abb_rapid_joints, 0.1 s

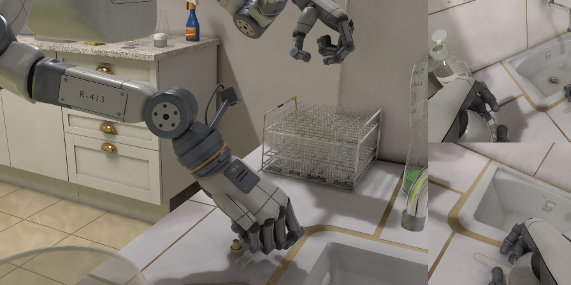R joints 16 44 -32 83 42 -39 33, 487 -245 9, 2 27 -96, 99 -12 -1, 11, tips 18 29 106, 17 65 108, 6 43 74, -10 40 66, -21 39 59. L joints 40 23 -42 110 36 -79 54, 471 -12 215, -6 -42 -91, -99 12 0, 11, tips 18 -28 106, 17 -65 108, 6 -43 74, -9 -40 66, -21 -39 60. Torso joints 728. Camera 699 -798 358, -44 84 -33, 88 47 1
T_ROB_R: MoveAbsJ [16.1,43.8,-32.2,83.4,41.7,-39.5,33.1], vmax, fine, tool0;
T_ROB_R: g_MoveTo 10.6;
T_ROB_R: Set_thumb [17.6,28.7,106.4];
T_ROB_R: Set_index [17.4,65.3,107.7];
T_ROB_R: Set_middle [6.3,43.3,74.3];
T_ROB_R: Set_ring [-9.6,40.0,66.3];
T_ROB_R: Set_little [-21.5,38.6,59.2];
T_ROB_L: MoveAbsJ [40.5,22.8,-41.7,109.7,36.1,-79.0,54.3], vmax, fine, tool0;
T_ROB_L: g_MoveTo 11.2;
T_ROB_L: Set_thumb [17.6,-28.1,106.2];
T_ROB_L: Set_index [17.4,-65.4,107.9];
T_ROB_L: Set_middle [6.3,-43.2,74.4];
T_ROB_L: Set_ring [-9.5,-40.4,66.2];
T_ROB_L: Set_little [-20.8,-39.1,59.8];
Set_torso [727.9];

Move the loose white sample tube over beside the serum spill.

T_ROB_R: MoveAbsJ [16.1,42.3,-32.9,80.4,41.7,-37.1,31.6], vmax, fine, tool0;
T_ROB_R: Set_thumb [17.5,28.5,106.9];
T_ROB_R: Set_index [17.7,65.6,108.2];
T_ROB_R: Set_middle [6.8,43.4,74.3];
T_ROB_R: Set_ring [-9.6,40.1,66.4];
T_ROB_R: Set_little [-21.3,38.6,59.2];
T_ROB_L: g_MoveTo 11.3;
T_ROB_L: Set_index [17.6,-65.3,108.4];
T_ROB_L: Set_middle [5.5,-43.3,74.4];
T_ROB_L: Set_little [-20.5,-39.1,59.9];
